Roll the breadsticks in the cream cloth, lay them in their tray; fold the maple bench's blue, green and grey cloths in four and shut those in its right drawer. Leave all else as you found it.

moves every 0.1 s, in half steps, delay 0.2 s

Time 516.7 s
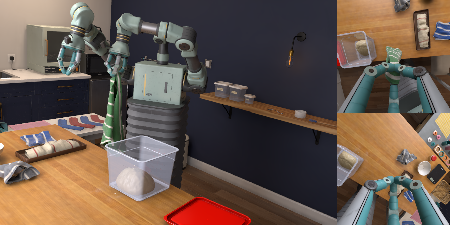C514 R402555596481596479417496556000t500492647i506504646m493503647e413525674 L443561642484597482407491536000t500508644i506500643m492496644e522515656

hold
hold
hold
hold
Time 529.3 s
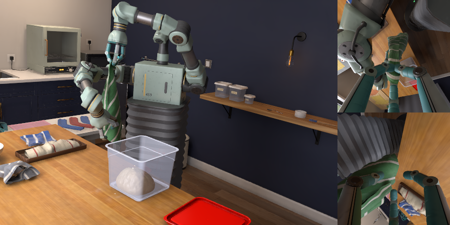C514 R437627634515574565418546466049t500467646i529516647m472517647e407565661 L439550657488599488572517568000t500508644i506499643m492495644e515509666

hold
hold
hold
hold
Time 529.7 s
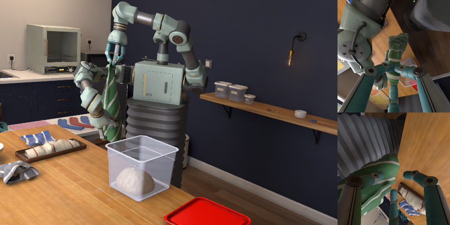C514 R437627634515574565418546466049t500467646i529516647m472517647e407565661 L439550657488599488572517568000t500508644i506499643m492495644e515509666

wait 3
R498498510
R492498514
R487498516
R486498518
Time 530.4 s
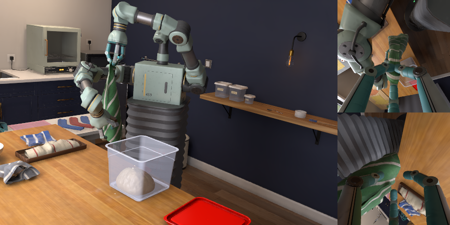C514 R437627635515574565418546466049t500467646i529516647m472517647e406565661 L439550657488599488572517568000t500508644i506499643m492495644e515509666

R486498518
R486498518
R489498517
R490498515
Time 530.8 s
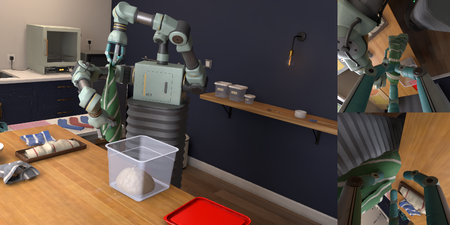C514 R434628637515574565418546466049t500467646i529516647m472517647e402564663 L439550657488599488572516568000t500508644i506499643m492495644e515509666

R490496513
R490496513
R490496513
R492496516
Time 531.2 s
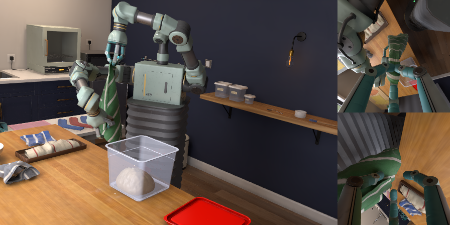C514 R432628639515574565418546466049t500467646i529516647m472517647e399564665 L439550657488599488572516568000t500508644i506499643m492495644e515509666

R492496514
R492496514
R491496512
R490496509
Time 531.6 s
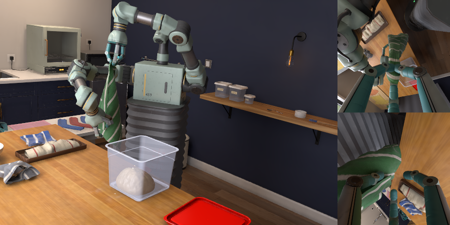C514 R430627641515574565418546466049t500467646i529516647m472517647e397563666 L439550657488599488572516568000t500508644i506499643m492495644e515509666

R488496508
R488498508
R488498508
R491496507
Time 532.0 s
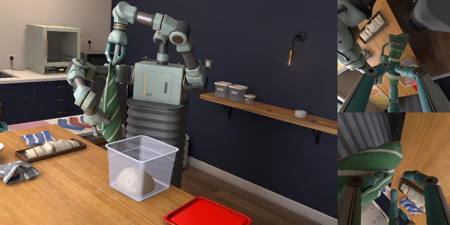C514 R427627642515574565418546466049t500467646i529516647m472517647e395563667 L439550657488599488572517568000t500508644i506499643m492495644e515509666

R493496506
hold
hold
hold
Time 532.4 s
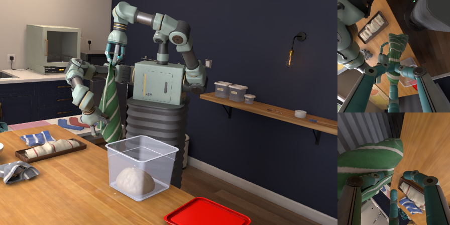C514 R426627642515574565418546466049t500467646i529516647m472517647e394562668 L439550657488599488572516568000t500508644i506499643m492495644e515509666

hold
hold
hold
hold
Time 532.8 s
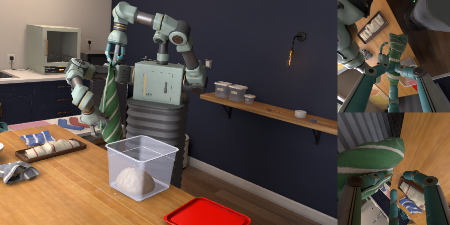C514 R425627642515574565418546466049t500467646i529516647m472517647e394562668 L439550657488599488572517568000t500508644i506499643m492495644e515509666

hold
R501496503
R499496502
R497494501
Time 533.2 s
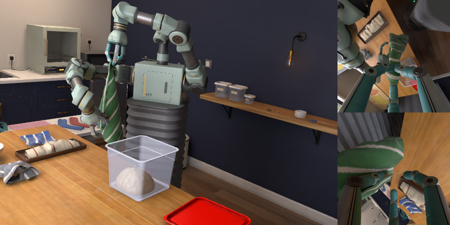C514 R425627642515574565418546466049t500467646i529516647m472517647e394562668 L439550657488599488572517568000t500508644i506499643m492495644e515509666

R497494501
R497494501
R499494502m501499500
R500494504t500503499i495497498m506497498
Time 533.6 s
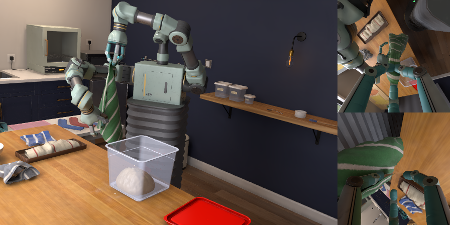C514 R424627642515574565418546466049t500467646i529516647m472517647e394562668 L439550657488599488572517568000t500508644i506499643m492495644e515509666

R502494507t500502500i497499500m503498500
R501494509t500502500i497498499m503498499
R501494509t500506499i493496498m507496498
R503494510t500499500i500500501m500499500
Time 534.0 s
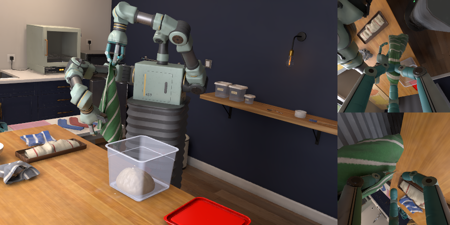C514 R424626642515574565418546466043t500469646i526515646m475514646e394562668 L439550657488599488572516568000t500508644i506499643m492495644e515509666

R503494510t500503499i496498499m504497499
R503494510t500501501i500500501m499501501
R503494510t500501500i498499500m502499500
Rt500506499i492496498m508496498
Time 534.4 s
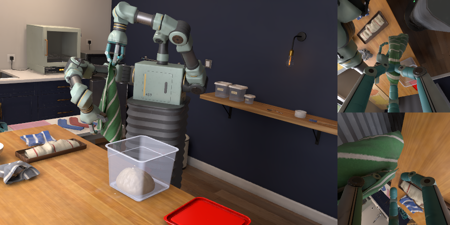C514 R424626643515574565418546466035t500472645i522513645m479512645e393561669 L439550657488599488572516568000t500508644i506499643m492495644e515509666

R502496505t500500501i500500501m500500501
Rt500505499i495497498m505497498
Rt500499501i504502502m495503502
hold
hold
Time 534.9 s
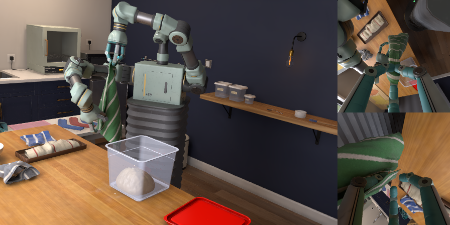C514 R424625644515574565418546466027t500476645i518511645m483510645e392561670 L439550657488599488572517568000t500508644i506499643m492495644e515509666

hold
hold
hold
hold
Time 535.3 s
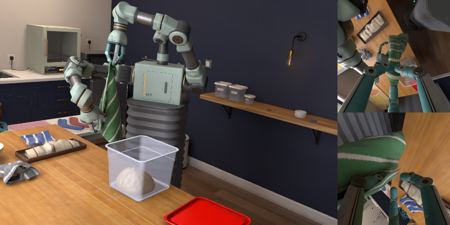C514 R424625644515574565418546466034t500475646i522513647m478513647e392561670 L439550657488599488572516568000t500508644i506499643m492495644e515509666

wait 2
R505496504i499499500m501499500
R507496505t500504499i495497498m505497498
R507494505t500503500i497498500m503498500
R507494503t500502500i496498499m504498499
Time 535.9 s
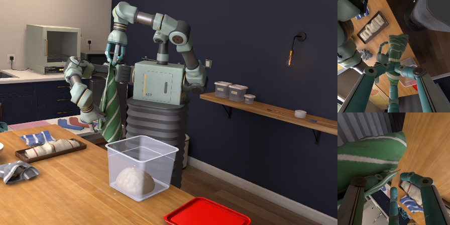C514 R424625644515574565418546466032t500475646i520512646m479512646e392561670 L439550657488599488572517568000t500508644i506499643m492495644e515509666

R507494503t500506498i492496497m508496497
R509494504t500504501i497498501m503498501
R509494504t500503501
R509494504t500499501i501500501m499501501
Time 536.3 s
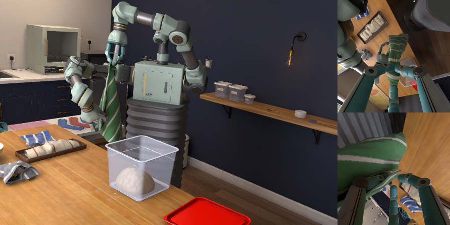C514 R425625644515574565418546466018t500481645i514508645m485509645e392561670 L439550657488599488572517568000t500508644i506499643m492495644e515509666

Rt500506498i492496497m508496497
R507494505t500511495i486492492m514492492
R507494505t500513494i485491491m515491491
R507494505i489494494m511494494
